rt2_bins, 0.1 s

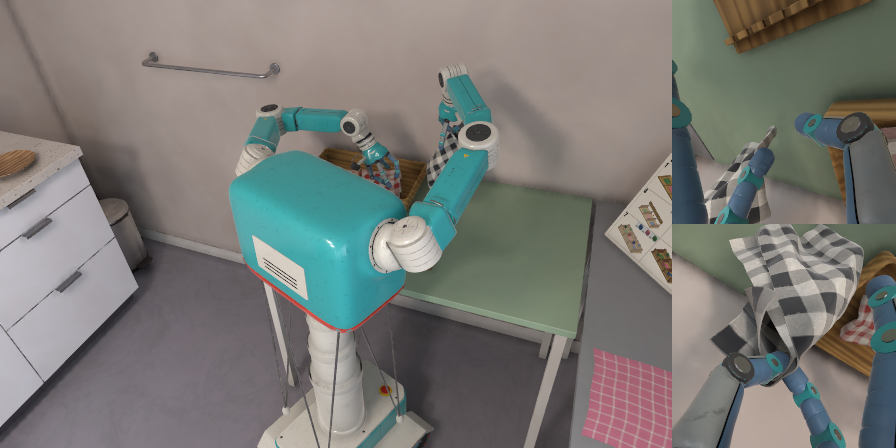R 601 12 299, 29 16 -94, -19 97 11, 0, tips 0 -4 122, 76 0 122, 0 6 121, -75 0 122. L 425 118 168, 16 -51 -84, -68 56 -47, 26, tips 0 20 123, 93 0 111, 0 -20 123, -94 0 111. Base. Camera -613 -785 1095, 51 59 -62, 70 -71 -9

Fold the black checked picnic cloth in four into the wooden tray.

0 129 130 127 129 129 124 255 128 128 128 128 128 128 128 128 128 128 128 128 127 129 127 131 126 125 202 128 128 128 128 128 128 128 128 128 128 128 128 128 128 128
